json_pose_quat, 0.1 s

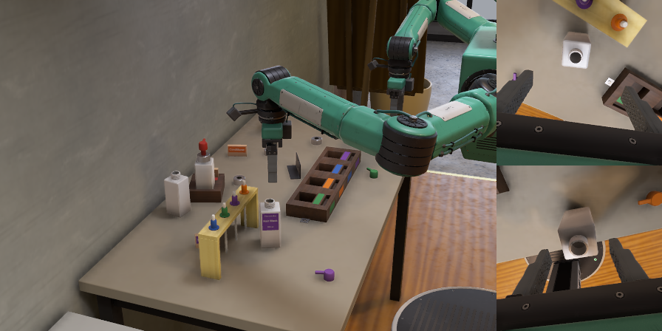R 367 -169 138, 0 0 -100, 1 -100 0, 72. L 510 495 211, 0 1 -100, 39 -92 -1, 110. Base. Camera -50 1766 867, 40 -81 -43, -90 -43 -3
{"right": {"position": [0.367, -0.169, 0.138], "rotation": [0.001, 1.000, 0.005, -0.002], "gripper": 0.072}, "left": {"position": [0.510, 0.495, 0.211], "rotation": [0.004, -0.980, -0.199, 0.001], "gripper": 0.110}, "base": [0.000, 0.000, 0.000]}

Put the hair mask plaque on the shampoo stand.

{"right": {"position": [0.367, -0.170, 0.111]}}
